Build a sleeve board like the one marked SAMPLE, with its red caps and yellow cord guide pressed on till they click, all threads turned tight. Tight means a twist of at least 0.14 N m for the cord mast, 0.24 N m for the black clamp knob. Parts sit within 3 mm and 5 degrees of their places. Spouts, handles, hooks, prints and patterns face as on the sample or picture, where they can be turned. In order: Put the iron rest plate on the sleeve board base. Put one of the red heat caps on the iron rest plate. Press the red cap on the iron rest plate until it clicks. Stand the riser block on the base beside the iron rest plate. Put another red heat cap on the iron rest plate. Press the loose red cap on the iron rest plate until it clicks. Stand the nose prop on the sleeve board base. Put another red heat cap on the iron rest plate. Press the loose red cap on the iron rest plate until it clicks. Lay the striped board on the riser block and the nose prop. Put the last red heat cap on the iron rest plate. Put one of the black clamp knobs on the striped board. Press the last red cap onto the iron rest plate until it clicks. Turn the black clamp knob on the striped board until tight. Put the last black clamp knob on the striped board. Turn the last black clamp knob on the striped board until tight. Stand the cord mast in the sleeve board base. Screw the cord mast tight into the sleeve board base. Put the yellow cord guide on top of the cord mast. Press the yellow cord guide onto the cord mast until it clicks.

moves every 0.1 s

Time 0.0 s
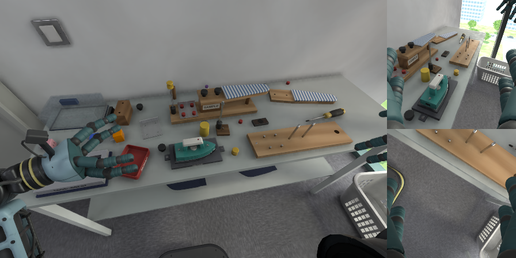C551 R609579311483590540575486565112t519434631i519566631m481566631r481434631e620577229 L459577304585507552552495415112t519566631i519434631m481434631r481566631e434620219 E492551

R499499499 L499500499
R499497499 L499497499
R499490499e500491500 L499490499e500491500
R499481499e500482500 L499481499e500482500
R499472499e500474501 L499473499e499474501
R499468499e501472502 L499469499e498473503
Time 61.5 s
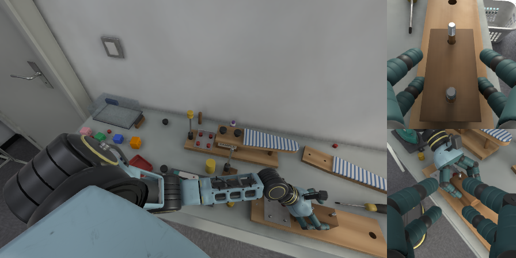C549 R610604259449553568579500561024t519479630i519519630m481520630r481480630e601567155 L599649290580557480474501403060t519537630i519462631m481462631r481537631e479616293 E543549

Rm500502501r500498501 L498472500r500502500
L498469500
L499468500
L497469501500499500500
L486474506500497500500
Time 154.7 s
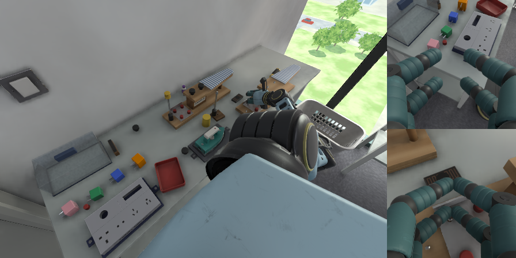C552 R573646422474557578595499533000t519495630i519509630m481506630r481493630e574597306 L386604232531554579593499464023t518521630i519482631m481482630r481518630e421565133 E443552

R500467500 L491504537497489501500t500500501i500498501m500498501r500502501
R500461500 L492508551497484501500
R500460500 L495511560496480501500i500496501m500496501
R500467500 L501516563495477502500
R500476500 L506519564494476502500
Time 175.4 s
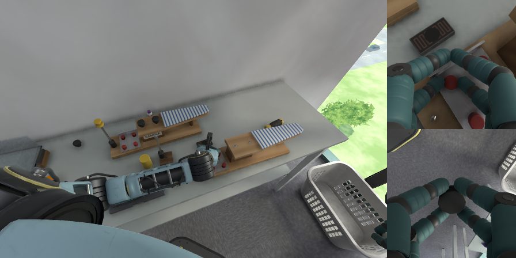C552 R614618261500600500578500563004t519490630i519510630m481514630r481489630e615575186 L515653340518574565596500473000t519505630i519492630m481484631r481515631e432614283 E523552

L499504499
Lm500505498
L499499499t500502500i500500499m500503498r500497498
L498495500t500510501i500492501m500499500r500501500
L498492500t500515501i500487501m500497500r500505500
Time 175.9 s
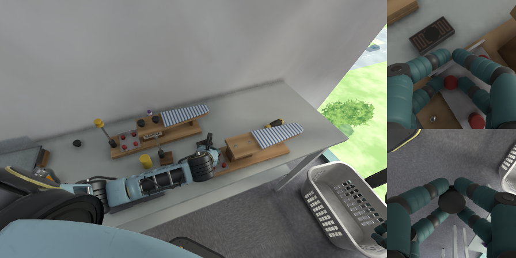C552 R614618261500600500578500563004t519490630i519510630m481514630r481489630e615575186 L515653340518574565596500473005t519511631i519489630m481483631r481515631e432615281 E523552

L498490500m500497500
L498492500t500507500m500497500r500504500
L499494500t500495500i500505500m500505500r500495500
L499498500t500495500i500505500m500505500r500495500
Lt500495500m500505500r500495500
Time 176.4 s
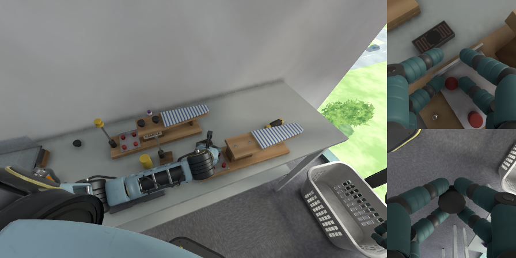C552 R614618261500600500578500563004t519490630i519510630m481514630r481489630e615575186 L515650341518574565596500473016t519516631i519484631m481484631r481516631e432614282 E523552

Lt500494500i500506500m500505500r500495500
Li500506500m500505500r500495500
L498500499t500495500m500505500r500495500
Lt500494500i500506500m500505500r500495500
Lt500494500i500506500m500505500r500495500
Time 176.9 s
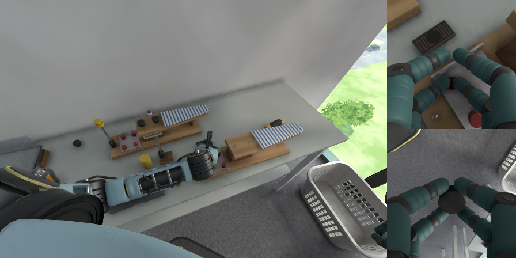C552 R614618261500600500578500563004t519490630i519510630m481514630r481489630e615575186 L515650341518574565596500473000t519508631i519492631m481491631r481509631e432614282 E523552

Lm500505500r500495500
Lt500492496i500512494m500512495r500488495
L499500500t500488494i500518491m500517492r500483492
L499503500t500495498i500508497m500507497r500493497
L499505500t500496499i500506498m500505498r500495498
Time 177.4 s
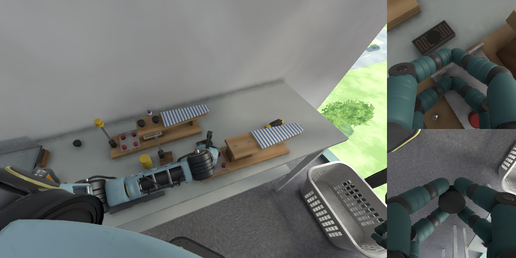C552 R614618261500600500578500563004t519490630i519510630m481514630r481489630e615575186 L515651341518573565596500473000t519505631i519494632m481494631r481506631e432614282 E523552

L499508499t500497499
L499510499t500497498i500506497
L499513499m500505498r500496498
L499514500
L498515500i500505497
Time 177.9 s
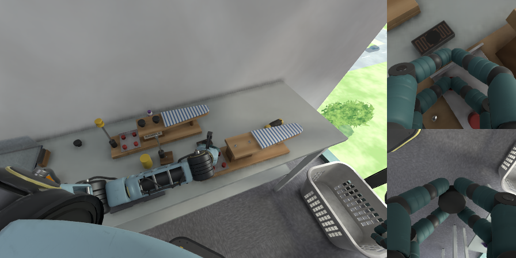C552 R614618262500600500578500563004t519490630i519510630m481514630r481489630e615575187 L515651342519573566596500473000t519506631i519494631m481493631r481505630e432615282 E523552

Lm500505498
Lt500497499r500497499
hold
L498513499i500505498m500504499
R499499503
R497499506 L498509499t500498499m500504499
R494499512500501500500 L498504499
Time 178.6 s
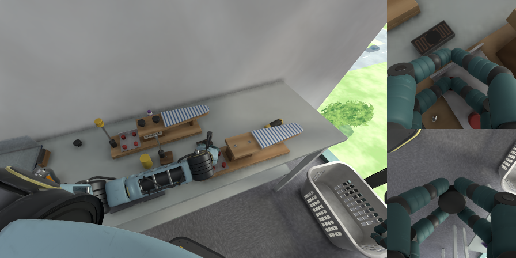C552 R613618262500600500578500563004t519490630i519510630m481514630r481489630e615574187 L515651342519573566596500473000t519506631i519493631m481493630r481506630e432615282 E523552

R489499521500502500500e514480519 L498497499i500504498
R485499528500504500500e515485528 L498488499r500497499
R479499535500507500500t500504499i501487494m501496499r501508497e509511540 L499479499r500497499e501497506
R472498544500509500500i501486493m501495498r501510496e500535554 L499472499e502497508
R465498553501510500500i501488494m501497499r501508497e496538566 L499472499e502497507
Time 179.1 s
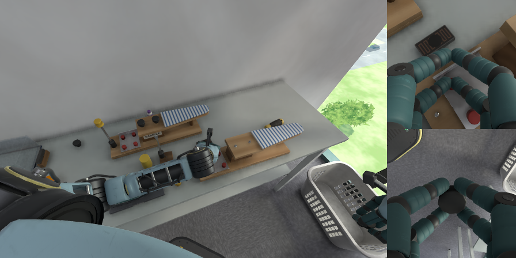C552 R607618274500600499582501557004t519490630i519510630m481514629r481490630e619575200 L515645340518574565596500473000t519506631i519493631m481493631r481506630e432614283 E523552

R460498558501511500500t499503499i501489495m501499500r501506498e494526570 L499478500e503498505
R459498558501512499500i501488494m501498499r501507497e493512569 L499485501e502499504
R457499556501513499500t499505498i501487494m501496499r501509496e491502566
R457500554501514499500t500505498i501486494m501495499r501509496e489495563 L499497499
R457501553501515500500i501486494m501495499r501509496e485491561
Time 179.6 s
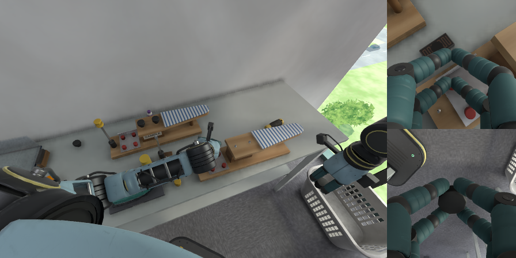C552 R589618298501600499591500541004t518490630i519510630m481514630r481490630e616581230 L515639340518574565596500473000t519506631i519493631m481493631r481506630e433614284 E523552

R457503553501515500500i501486494m501496498r501509496e479494559
R457505553502515500500i501486494m501496498r501509496
R457508553502515500500
R458510553502515500500
R459513553501514500500
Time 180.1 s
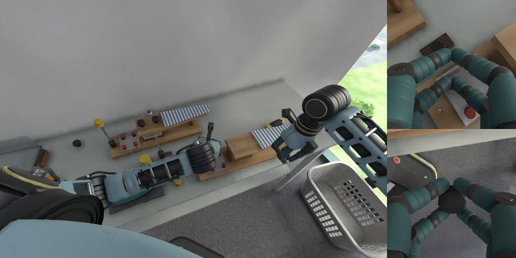C552 R571620322501600499598499519003t519490630i519510630m481513629r481490630e603580254 L515639340518574565596500473000t519506631i519493631m481493631r481506630e433614284 E523552

R460517552501513500500
R464519549502512500500
R470521543502510500500
R478518533502507500500
R486514521 Lt500499498m500503498
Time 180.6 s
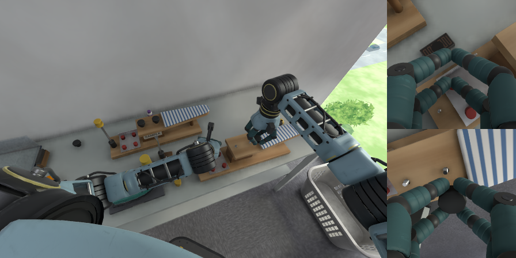C552 R558627341502600498600498504003t519490630i519510630m481513629r481490630e582578271 L515639340518574565596500473000t519506631i519493631m481493631r481506630e433614283 E523552

R493509511502502501500
R497505504 Lt500499499i500503498
Rt500504498i501488494m501498499r501507497
Rt500502499i501490495m501500500r501505498
Ri501490495m501500500r501505498
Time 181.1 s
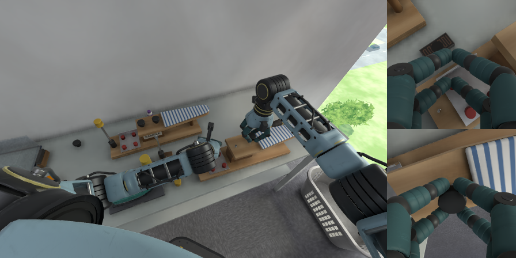C552 R555630346501600500600499501003t519490630i519510630m481514629r481490630e578577273 L515639340518574565596500473000t519507630i519494630m481493630r481506630e433614283 E523552

Rm501499500r501505498 Li500503499
Ri501490496m501499500r501506498
hold
R501500498 L501499498
R502500498 Lt500498500
hold
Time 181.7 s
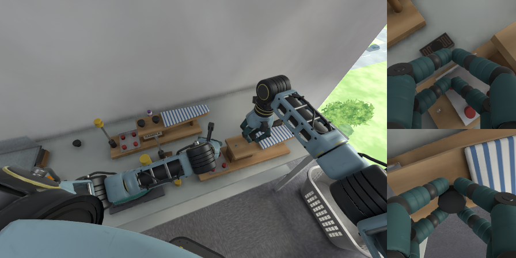C552 R555630345501600500600499501004t519490630i519510630m481514630r481489630e579577272 L515639340518574565596500473000t519507631i519493630m481493630r481506630e433614283 E523552

Lt500498499
Lt500498499
hold
Lt500498499i500504498
R500501498
R501503497
R501505497
R501506497
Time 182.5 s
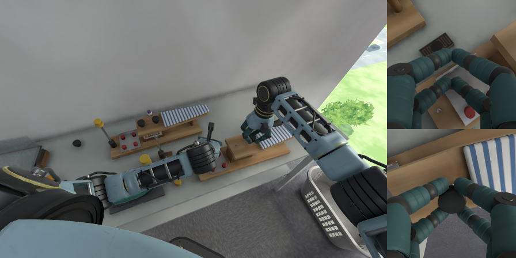C552 R555632345501600500600499501004t519490630i519510630m481514630r481489630e579578272 L515639340518574565596500473000t519507630i519494630m481493630r481506630e433614283 E523552

R500506498 Lm500504499
R500507498
R500507499
Rt499503499i501489495m501497499r501507497 L501500499
R500499499t499504499i501487494m501495499r501508497 L500500500
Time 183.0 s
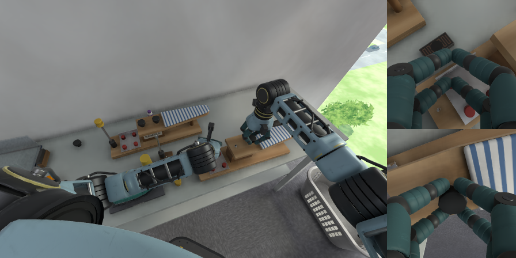C552 R556633346501600501600499501003t519491629i519510630m481514630r481490630e579579272 L516639340518573565596500473000t519507630i519494630m481493631r481506630e433614284 E523552

Ri501487494m501495498r501508497
Ri501487494m501495498r501508497
Ri501487494m501496498r501508497
Rt500505498i501487494m501496499r501508497
hold
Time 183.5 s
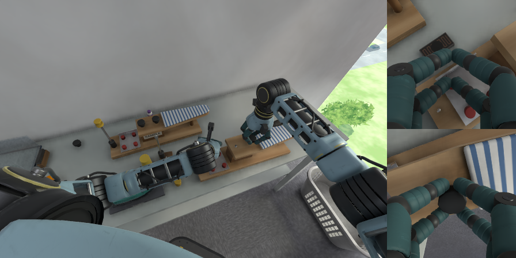C552 R555633345501600500600499501003t518490630i519510630m481513630r481490630e579579272 L515639340518574565596500473000t519507630i519494630m481493631r481506630e433614283 E523552

Rt500502499i501490496m501500500r501505498
R500498499i501490496m501499499r501505498
R500497499i501490496m501499499r501505498
R500496499i501490496m501499499r501505498
hold
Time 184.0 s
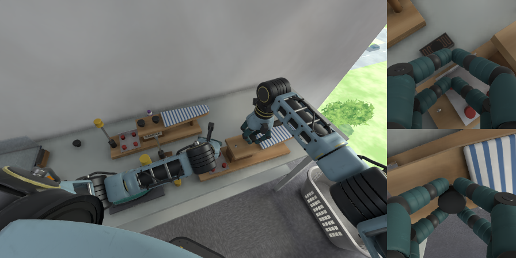C552 R555632345501600500600499501004t519490630i519510630m481514629r481489630e579578272 L515639340518574565596500473000t519507630i519494630m481493631r481506630e433614283 E523552

R500497498
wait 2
Li500503498
hold
R500501499 Li500503499
R500502499 Lt500499499
